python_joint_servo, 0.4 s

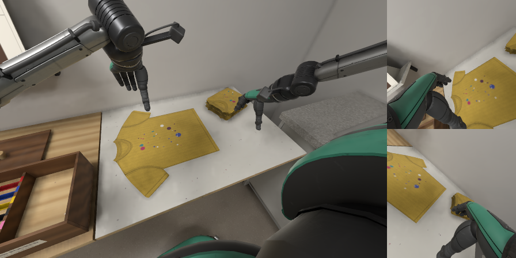R joints 13 133 -38 130 83 -14 41, 375 -406 1025, 0 0 -100, 100 0 0, 96, tips 15 -12 123, 21 106 124, 4 106 125, -13 107 122, -28 104 102. L joints 88 11 -71 95 50 -100 73, 493 -70 1135, 0 0 -100, -100 0 0, 96, tips 15 12 123, 21 -106 124, 4 -106 125, -13 -107 122, -28 -104 102. Torso joints 321. Base. Head -26 43. Camera 99 -37 1378, 62 -32 -72, -44 -90 2
right.servo_j([0.223, 2.322, -0.657, 2.273, 1.449, -0.239, 0.716])
right.gripper.move(0.096)
right.move_thumb(0.015, -0.012, 0.123)
right.move_index(0.021, 0.106, 0.124)
right.move_middle(0.004, 0.106, 0.125)
right.move_ring(-0.013, 0.107, 0.122)
right.move_little(-0.028, 0.104, 0.102)
left.servo_j([1.544, 0.194, -1.238, 1.655, 0.864, -1.750, 1.272])
left.gripper.move(0.096)
left.move_thumb(0.015, 0.012, 0.123)
left.move_index(0.021, -0.106, 0.124)
left.move_middle(0.004, -0.106, 0.125)
left.move_ring(-0.013, -0.107, 0.122)
left.move_little(-0.028, -0.104, 0.102)
torso.move(0.321)
base.move(0.000, 0.000, 0.000)
head.move(-0.459, 0.751)

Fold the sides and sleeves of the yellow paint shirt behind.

right.servo_j([0.233, 2.328, -0.659, 2.287, 1.428, -0.243, 0.739])
left.servo_j([1.542, 0.205, -1.234, 1.673, 0.866, -1.754, 1.276])
base.move(0.051, -0.071, -0.050)
